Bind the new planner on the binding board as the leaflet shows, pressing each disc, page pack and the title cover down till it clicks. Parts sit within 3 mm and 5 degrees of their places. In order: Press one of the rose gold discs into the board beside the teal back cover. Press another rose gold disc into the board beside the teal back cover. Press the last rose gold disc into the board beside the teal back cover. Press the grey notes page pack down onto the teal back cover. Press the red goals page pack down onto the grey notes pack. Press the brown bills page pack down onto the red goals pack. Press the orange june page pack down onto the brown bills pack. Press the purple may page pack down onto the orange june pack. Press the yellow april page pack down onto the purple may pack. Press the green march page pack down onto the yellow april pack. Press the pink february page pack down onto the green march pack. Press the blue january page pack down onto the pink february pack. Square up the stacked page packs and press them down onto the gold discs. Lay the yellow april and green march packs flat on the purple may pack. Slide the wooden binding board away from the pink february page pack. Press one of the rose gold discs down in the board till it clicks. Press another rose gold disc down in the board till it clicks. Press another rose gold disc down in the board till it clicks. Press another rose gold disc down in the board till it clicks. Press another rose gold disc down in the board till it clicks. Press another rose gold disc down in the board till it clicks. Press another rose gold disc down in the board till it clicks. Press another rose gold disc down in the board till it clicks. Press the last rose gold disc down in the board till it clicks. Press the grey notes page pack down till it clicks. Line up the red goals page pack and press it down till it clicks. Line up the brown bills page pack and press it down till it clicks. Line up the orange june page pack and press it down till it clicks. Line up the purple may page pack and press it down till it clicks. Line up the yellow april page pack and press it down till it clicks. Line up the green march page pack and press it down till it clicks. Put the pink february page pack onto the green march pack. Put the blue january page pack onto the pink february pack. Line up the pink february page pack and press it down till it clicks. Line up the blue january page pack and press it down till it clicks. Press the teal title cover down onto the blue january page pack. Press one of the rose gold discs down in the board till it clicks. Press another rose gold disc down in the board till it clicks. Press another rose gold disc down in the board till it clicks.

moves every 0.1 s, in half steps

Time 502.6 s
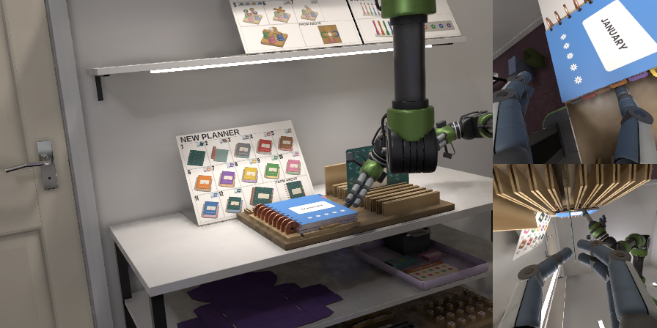C512 R633585680414521453548498412007t500487645i512512646m488511646e685553606 L565608614437570466499543590126t500573646i512428647m488428647e585556532

L503458503503498499500
L494442504507496494500
L477450507513492486500
L460474510519488478500
L448494512523484473500
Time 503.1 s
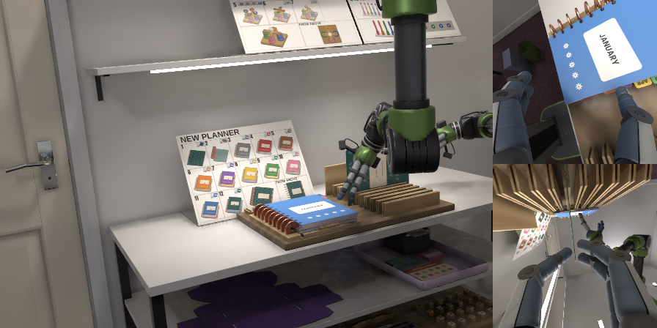C512 R633585680414521453548499412007t500487645i512512646m488511646e685553606 L561600616446578469498536593126t500573646i512428647m488428647e585556531

L445506514524482471500
L445508514525482470500
L445510514525482470500
L445508514527482470500
L446510512527480470500
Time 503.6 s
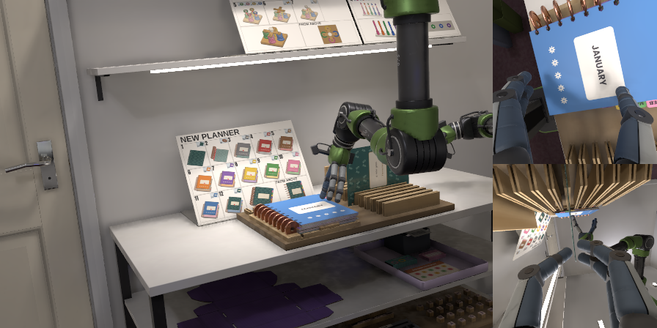C512 R633585680414521453548498412007t500487645i512512646m488511646e685553606 L550602619469593478491520598126t500573646i512428647m488428647e586556530

L444508512527480470500
L444508512527482470500
L443508513527482470500
L446510512526482472500
L453508511522484475500
